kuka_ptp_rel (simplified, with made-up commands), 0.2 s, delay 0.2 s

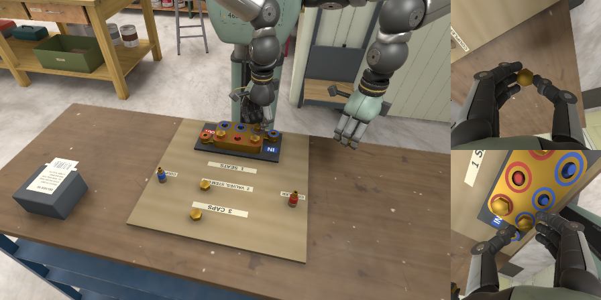R joints 118 -5 -114 112 -55 16 -15, 364 76 92, -1 0 -100, -74 -67 1, 33, tips 0 -26 145, 23 25 146, 0 24 147, -23 24 147. L joints 123 68 -123 128 -79 7 118, 418 335 120, 5 -3 -100, -87 49 -6, 23, tips 0 19 144, 23 -15 145, 0 -21 147, -23 -16 145. Torso joints 743. Base. Camera 1013 140 618, -68 -18 -71, -24 97 -2

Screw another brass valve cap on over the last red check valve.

R: PTP_REL {A1 2.43, A2 -1.47, A3 -1.87, A4 0.13, A5 3.15, A6 1.21, A7 -21.87}
R: GRIP(32.3)
L: PTP_REL {A1 0.06, A2 0.03, A3 0.01, A4 -0.01, A5 -0.05, A6 0.05, A7 -0.03}
L: GRIP(7.6)
